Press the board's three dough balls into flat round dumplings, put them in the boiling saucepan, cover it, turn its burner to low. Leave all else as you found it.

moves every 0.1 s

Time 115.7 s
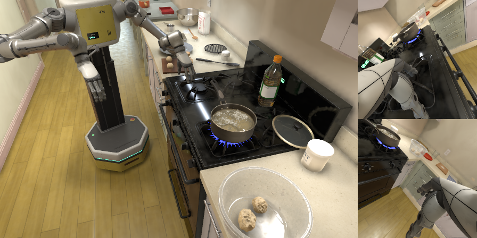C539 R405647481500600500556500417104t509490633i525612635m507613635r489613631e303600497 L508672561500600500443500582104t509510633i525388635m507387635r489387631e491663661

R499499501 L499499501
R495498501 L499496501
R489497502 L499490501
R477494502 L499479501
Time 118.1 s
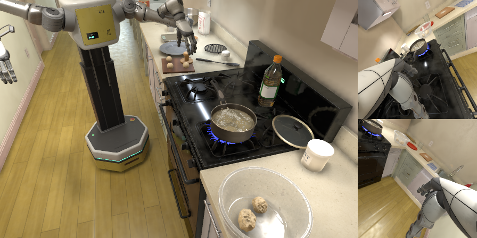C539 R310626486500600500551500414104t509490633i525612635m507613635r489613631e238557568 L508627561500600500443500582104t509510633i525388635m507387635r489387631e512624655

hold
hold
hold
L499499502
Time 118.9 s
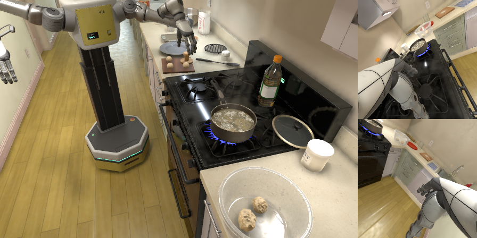C539 R310625486500600500551500414104t509490633i525612635m507613635r489613631e238557568 L508627561500600500443500582104t509510633i525388635m507387635r489387631e512624655

hold
hold
hold
hold
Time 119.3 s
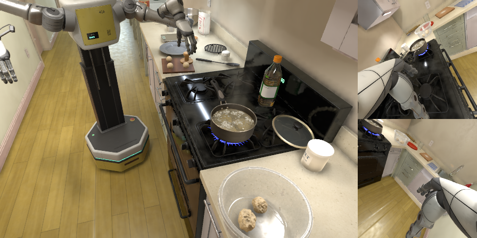C539 R310625486500600500551500414104t509490633i525612635m507613635r489613631e238557568 L508627562500600500443500582104t509510633i525388635m507387635r489387631e512624655

B502497503
R500499502 B504493508
B508488514
B511483519
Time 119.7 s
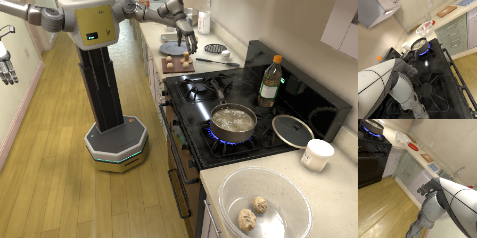C539 R313625482500600500554500416104t509490633i525612635m507613635r489613631e238557563 L509627563500600500441500581104t509510633i525388635m507387635r489387631e510624656

B514478524
B517473529
B521469535
B524464540
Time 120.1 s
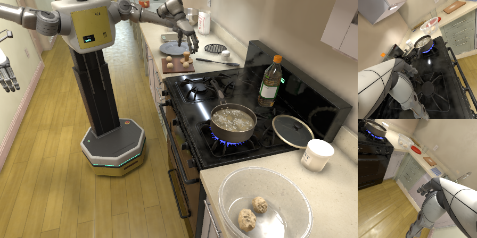C539 R323625465500600500561500421104t509490633i525612635m507613635r489613631e241557542 L510626563500600500434500575104t509510633i525388635m507387635r489387631e504624656

B526461544
B529457548
B532454553
B534450556
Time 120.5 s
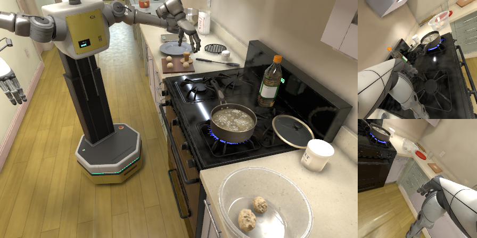C539 R341625442500600500572500430104t509490633i525612635m507613635r489613631e248557507 L513626565500600500424500565104t509510633i525388635m507387635r489387631e494624656

B536447560
B538445563
B540443566
B542440568
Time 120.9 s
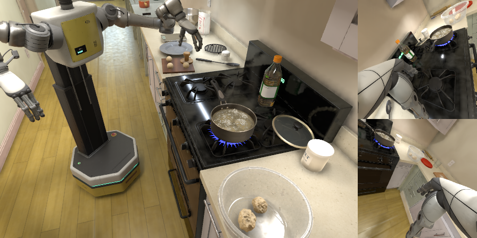C539 R368625415500600500583500444104t509490633i525612635m507613635r489613631e265557464 L515626568500600500414500551104t509510633i525388635m507387635r489387631e480624654

B543439569
B545437571
B545437573
B545436573
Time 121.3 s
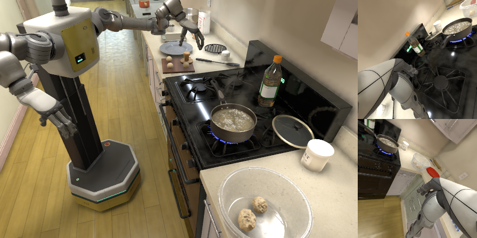C539 R405625392500600500593500462104t509490633i525612635m507613635r489613631e294557419 L517626571500600500405500532104t509510633i525388635m507387635r489387631e466624649

B546436574
B546436573
B545436573
B544437572
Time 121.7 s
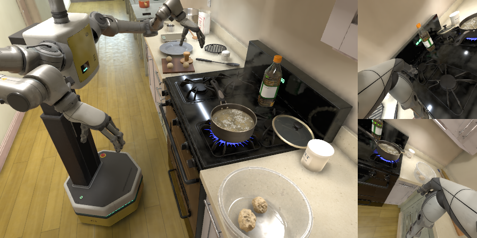C539 R446625376500600500598500483104t509490633i525612635m507613635r489613631e332557380 L519627575500600500401500511104t509510633i525388635m507387635r489387631e452624641

B544438571
B542441568
B541442567
B539444564
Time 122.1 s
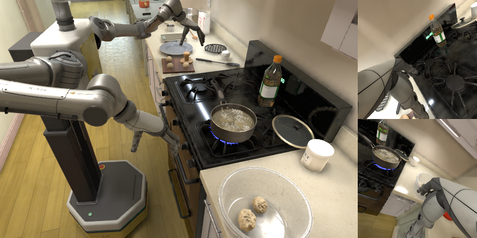C539 R487625370500600500600500502104t509490633i525612635m507613635r489613631e374557351 L520627579500600500400500492104t509510633i525388635m507387635r489387631e441624631

B537446561
B535450557
B532453554
B530456549
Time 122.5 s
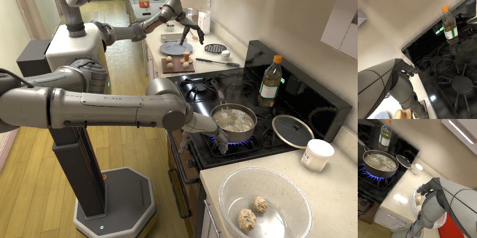C539 R521625371500600500598500518104t509490633i525612635m507613635r489613631e414557334 L520627583500600500403500476104t509510633i525388635m507387635r489387631e434624620

B527459546
B524464541
B521468536
B518472530
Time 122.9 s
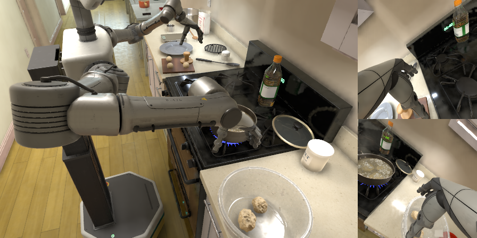C539 R545625375500600500596500529104t509490633i525612635m507613635r489613631e444557326 L519627585500600500406500465104t509510633i525388635m507387635r489387631e429624612

B515477526
B512482521
B509487515
B505491509
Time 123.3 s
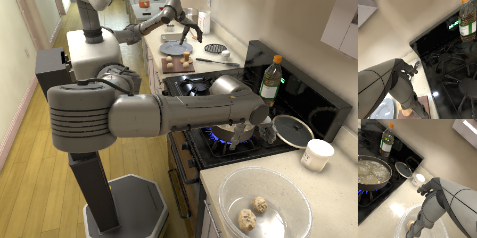C539 R556625378500600500594500534104t509490633i525612635m507613635r489613631e460557323 L519627586500600500408500460104t509510633i525388635m507387635r489387631e427624608

hold
hold
hold
hold
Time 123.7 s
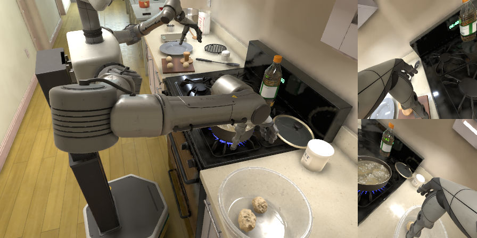C539 R556625378500600500594500535104t509490633i525612635m507613635r489613631e462557322 L518626586500600500408500460104t509510633i525388635m507387635r489387631e427624607

hold
hold
hold
hold
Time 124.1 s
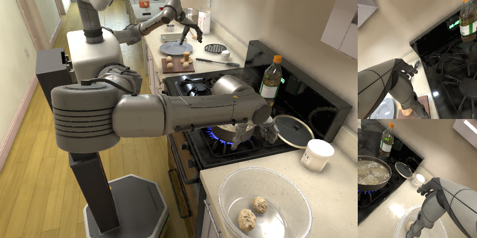C539 R556625378500600500594500535104t509490633i525612635m507613635r489613631e462557322 L519627586500600500408500460104t509510633i525388635m507387635r489387631e427624607

hold
hold
hold
L498502505500499500500t500497501i500503501m500503500r500503500
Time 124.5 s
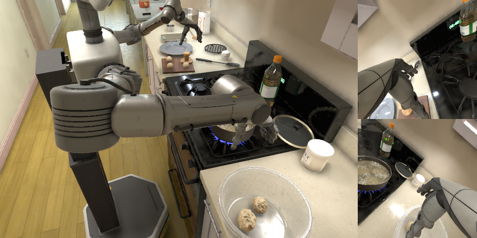C539 R556625378500600500594500535104t509490633i525612635m507613635r489613631e462557322 L519627586500600500408500460104t509510633i525388635m507387635r489387631e427624607

L496504511t501493501i500507501m500507500r500507500
L493508521500497500500t502490500i500510500m500510500r500510500
L490512531500495500500t500497500i500502500m500501500r500505500
L488517540500494500500t500486501i500506501m500504500r500504500
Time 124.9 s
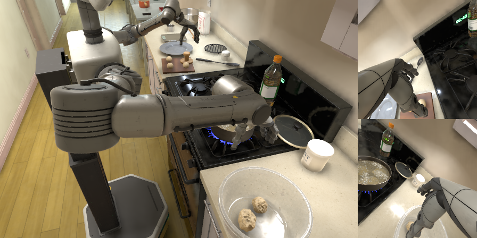C539 R556625378500600500594500535104t509490633i525612635m507613635r489613631e462557322 L516631596499600500411499455091t510502634i525395636m506394635r489396631e422625608

L487519545500494499500t500501500i500500499
L486520547500493499500t500498499i500502499m500505500r500503500
L486520547501493500500i500500499
L486520547501493500500t500490500i500505501m500504500
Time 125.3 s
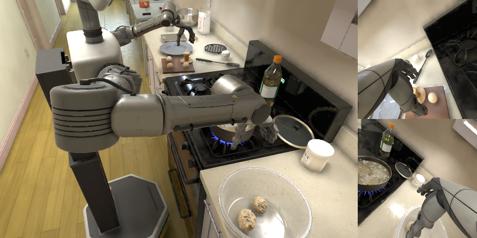C539 R556625378500600500594500535104t509490633i525612635m507613635r489613631e462557322 L511639615500600500415500447084t511498634i525398635m506399635r489398631e411628609

L487520545501493500500t500501500i500502500m500501500
L488518542501494500500t500502500
L489515536501495500500
L492510525501496500500
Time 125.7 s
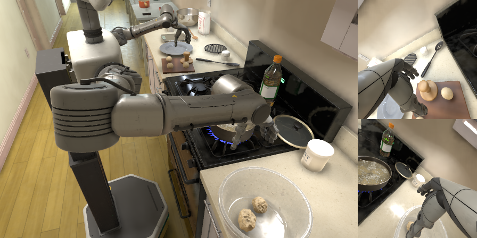C539 R556625378500600500594500535104t509490633i525612635m507613635r489613631e462557322 L507647632500600500420500441082t511498634i525400635m506400635r489399631e405629608

L494507516
L497502507
L499500502500499499500
hold
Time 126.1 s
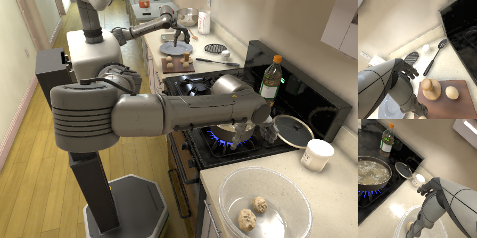C539 R556625378500600500594500535104t509490633i525612635m507613635r489613631e462557322 L506648635500600500421500439082t511499634i525400635m506400635r489399631e403629608

L499500499500500500500
hold
hold
hold
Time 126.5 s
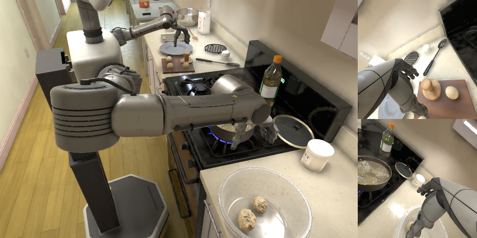C539 R556625378500600500594500535104t509490633i525612635m507613635r489613631e462557322 L506648634500600500421500439082t511499634i525400635m506400635r489399631e403630608

hold
L499498499
hold
hold
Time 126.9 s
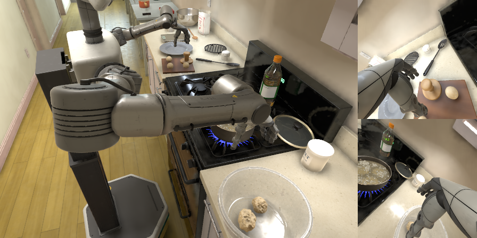C539 R556625378500600500594500535104t509490633i525612635m507613635r489613631e462557322 L506648634500600500421500439082t511499634i525400635m506400635r489399631e403629608

hold
L503504502t501496500i500504500m500503500r500504500
L508510504t501495500i500506500m500505500r500505500
L517521509t501495500i500506500m500505500r500505500
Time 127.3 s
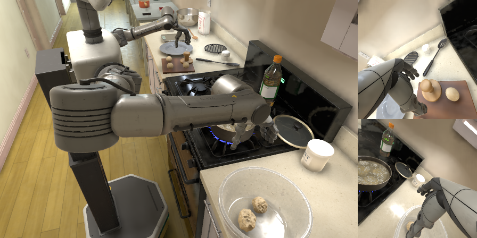C539 R556625378500600500594500535104t509490633i525612635m507613635r489613631e462557322 L508651636500600500421500439075t511495634i525404635m506403635r489403631e405630608

L523529512t501495500i500506500m500505500r500505500
L521539511t501495500i500506500m500505500r500505500
L516543508t501495500i500506500m500505500r500505500
L507542504t501495500i500505500m500505500r500505500
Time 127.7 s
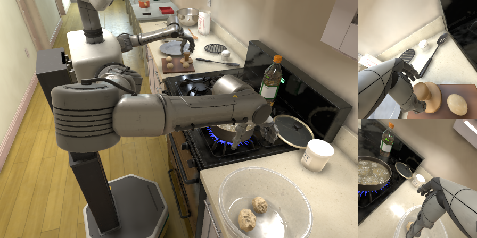C539 R556625378500600500594500535104t509490633i525612635m507613635r489613631e462557322 L517667640499600499420499439063t512489634i525411635m506409635r489408631e412637605

L501535501t501495500i500505500m500505500r500505500
L498526500t501495500i500505500m500505500r500505500
L498517500t501496500i500505500m500505500r500505500
L499509500t501496500i500505500m500505500r500505500
